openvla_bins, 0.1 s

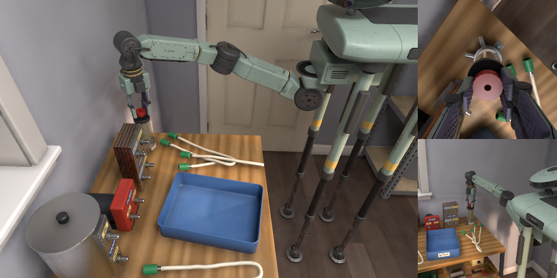R -249 -102 1027, 0 75 66, 79 -40 46, 35. Base. Camera 774, -1 -76 -66

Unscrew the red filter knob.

128 128 128 128 94 98 54 128 128 128
